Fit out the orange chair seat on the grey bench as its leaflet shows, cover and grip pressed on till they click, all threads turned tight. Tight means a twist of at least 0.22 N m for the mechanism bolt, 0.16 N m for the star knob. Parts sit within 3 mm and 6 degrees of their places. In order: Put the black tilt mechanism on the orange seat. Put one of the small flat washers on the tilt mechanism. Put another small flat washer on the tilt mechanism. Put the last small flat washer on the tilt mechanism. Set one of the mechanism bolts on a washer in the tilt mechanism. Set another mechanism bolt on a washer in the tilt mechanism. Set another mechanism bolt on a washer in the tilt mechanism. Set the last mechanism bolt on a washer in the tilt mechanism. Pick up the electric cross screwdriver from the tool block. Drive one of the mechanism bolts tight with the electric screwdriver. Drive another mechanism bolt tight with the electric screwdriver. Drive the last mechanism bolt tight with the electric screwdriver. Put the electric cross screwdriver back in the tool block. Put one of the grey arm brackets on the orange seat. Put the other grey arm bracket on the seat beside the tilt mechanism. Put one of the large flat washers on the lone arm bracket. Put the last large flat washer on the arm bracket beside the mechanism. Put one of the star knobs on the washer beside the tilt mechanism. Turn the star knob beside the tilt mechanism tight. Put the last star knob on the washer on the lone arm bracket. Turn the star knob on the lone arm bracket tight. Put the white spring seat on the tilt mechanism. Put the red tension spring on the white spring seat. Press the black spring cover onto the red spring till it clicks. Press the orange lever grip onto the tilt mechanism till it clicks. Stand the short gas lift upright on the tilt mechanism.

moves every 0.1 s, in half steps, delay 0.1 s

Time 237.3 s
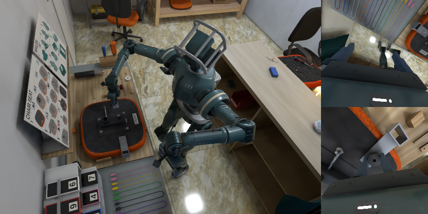C552 R439796490500600501536499593034e463724558 L525727345499600500448500585110e599676362

R498498502500614500500
R498498502500612500500e500500500
R497498503500596500500
R497498503500558500500
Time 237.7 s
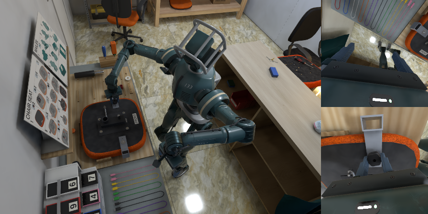C552 R439796490500600501593500537034e463725558 L525727345499600500448500585110e599676362

R497498503500526500500
hold
R497498503500502500500
hold
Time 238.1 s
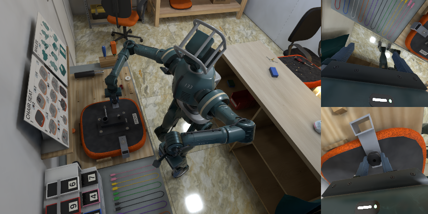C552 R439796490500600501598500519034e463725558 L525727345499600500448500585110e599676362

hold
R497498503500500500516
hold
hold
hold
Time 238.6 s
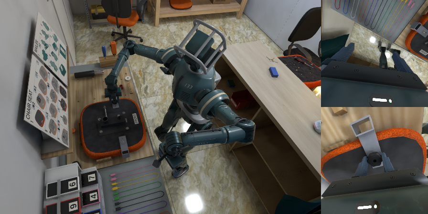C552 R438796490500600501598500518043e464725558 L525727345499600500448500585110e599676362

R500500498
hold
R500500500500482500500
R500500500500438500500
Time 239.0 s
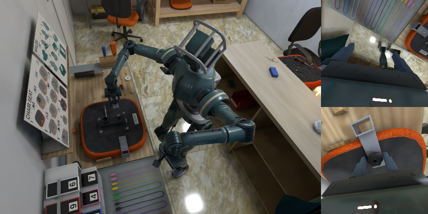C552 R438796490500600501598500518050e464725558 L525727345499600500448500585110e599676362

R500500500500404500500e498494498
R500500500500392500500
R500500500500388500500
R502500500500390500500
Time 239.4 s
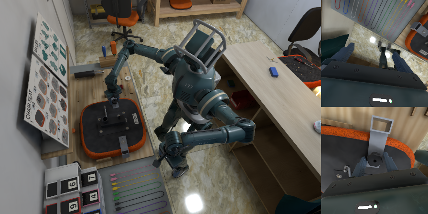C552 R438796490500600501570499571050e463724558 L525727345499600500448500585110e599676362

R500500500500390500500e498494498
R500500500500388500500
R500500500500388500500
R500500500500390500500
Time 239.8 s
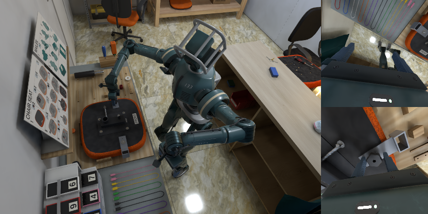C552 R438796490500600501494499600050e463724558 L525727345499600500448500585110e599676362

R500500500500388500500e498494498
R500500500500388500500
R500500500500390500500
R500500500502390500500
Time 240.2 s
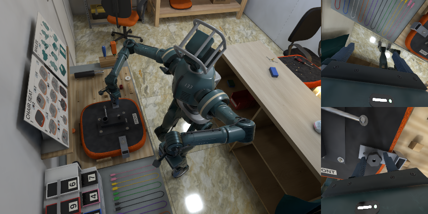C552 R438796490500600500422500562050e463723558 L525727345499600500448500585110e599676362

R500500500502390500500e498496498
R500500500500388500500
R500500500500390500500
R500500500500388500500e498496498
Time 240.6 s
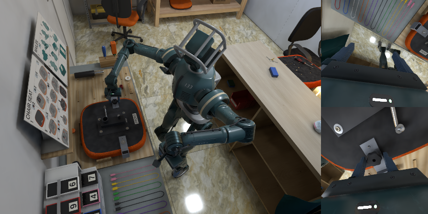C552 R438796490500600501401500484050e463723558 L525727345499600500448500585110e599676362

R500500500500388500500
R500500500500388500500
R500500500500388500500
R500500500500390500500e498494498
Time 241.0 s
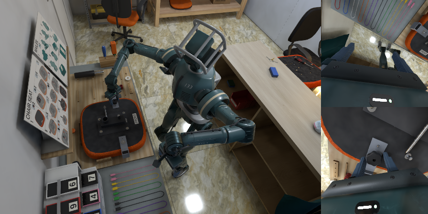C552 R438796490500600501446501416050e463723558 L525727345499600500448500585110e599676362

R500500500500390500500
R500500500500390500500
R500500500500398500500
R500500500500418500500
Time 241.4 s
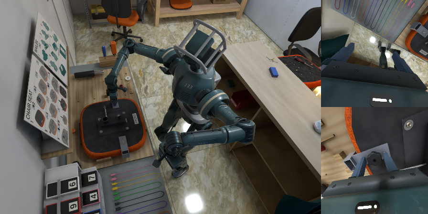C552 R438796490500600501526501403050e463722558 L525727345499600500448500585110e599676362

R500500500500444500500e498494498
R500500500500472500500
hold
hold
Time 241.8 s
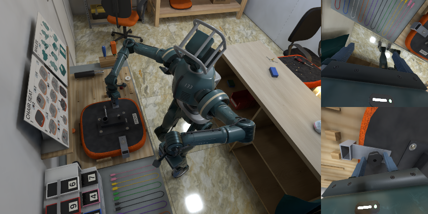C552 R438796490500600501565501424050e463722557 L525727345499600500448500585110e599676362

R500500500500502500460
R500500500500502500460
R500500500500500500460
R500500500500500500460
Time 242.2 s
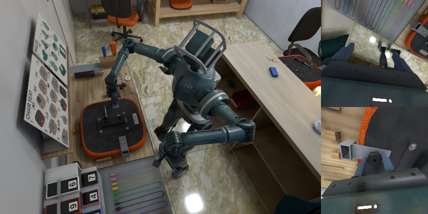C552 R438796490500600501565500424036e463722557 L525727345499600500448500585110e599676362

hold
hold
R500500502500518500500
R500500502500560500500
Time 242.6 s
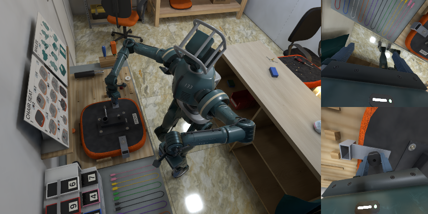C552 R439796490500600501564500423034e463722557 L525727345499600500448500585110e599676362

R500500502500594500500
R500500502500610500500
R500500502500612500500e500498500
R500500502500612500500
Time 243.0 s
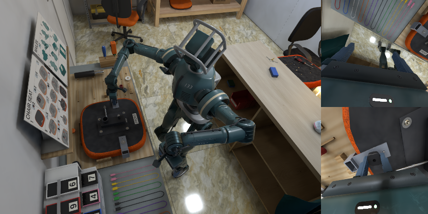C552 R439796490500600500500500400034e463723558 L525727345499600500448500585110e599676362

R500500502500612500500
R500500502500610500500
R500500502500610500500e500500500
R500500500500612500500
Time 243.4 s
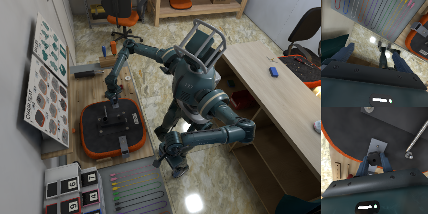C552 R439796490500600501426500433034e463723558 L525727345499600500448500585110e599676362

R498500500500612500500
R498500500500614500500e498498498
R498500500500612500500
R498500500500610500500
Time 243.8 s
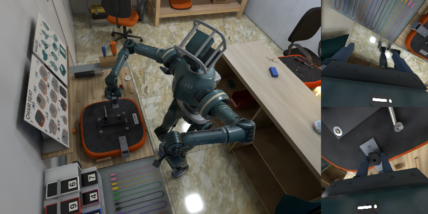C552 R439796490500600501401500511034e463723558 L525727345499600500448500585110e599676362

R498500500500610500500
R498500502500612500500e500498500
R498500502500612500500
R498500502500610500500
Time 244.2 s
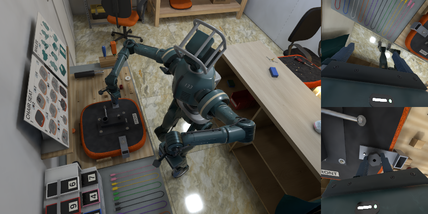C552 R439796490500600501441499581034e463724558 L525726345499600500448500585110e599676362

R498500502500612500500
R498500502500612500500e500500500
R498500502500612500500
R498500502500612500500
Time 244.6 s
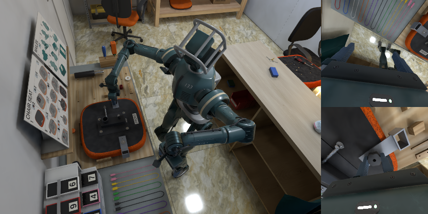C552 R439796490500600501520499598034e463724558 L525727345499600500448500585110e599676362

R498498502500612500500
R498498502500610500500e500500500
R498498502500604500500
R498498502500584500500
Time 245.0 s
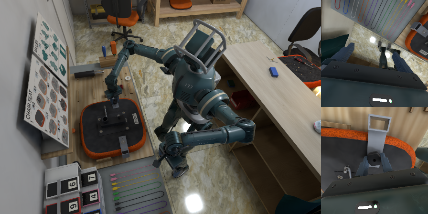C552 R439796490500600501586499552034e464725558 L525727345499600500448500585110e599676362

R498498502500556500500
R498498502500526500500
hold
hold
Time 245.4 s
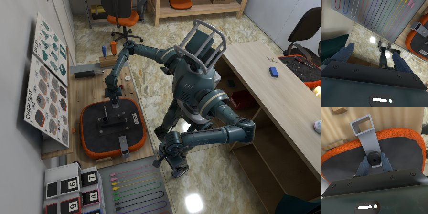C552 R439796490500600501598500519034e464726558 L525727345499600500448500585110e599676362

R498498502500500500516
hold
hold
R500500500
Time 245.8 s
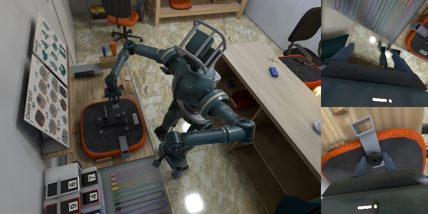C552 R438796490500600501598500519049e464725558 L525727345499600500448500585110e599676362

R500500500500482500500
R500500500500440500500e498494498
R500500500500404500500
R500500498500392500500
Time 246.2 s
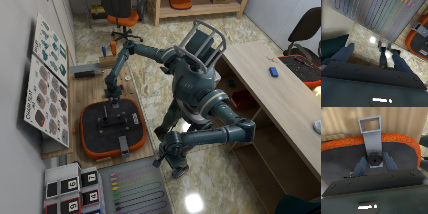C552 R438796490500600501588499547050e464725558 L525727345499600500448500585110e599676362

R502502500500388500500e498494498
R500500500500388500500
R500498500500388500500
R500500500500390500500
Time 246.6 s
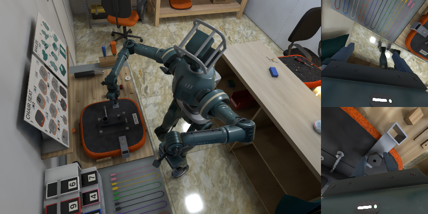C552 R438796490500600501524499597050e463724558 L525727345499600500448500585110e599676362

R500500500500390500500
R500500500500390500500e498494498
R500500500500388500500
R500500500500390500500
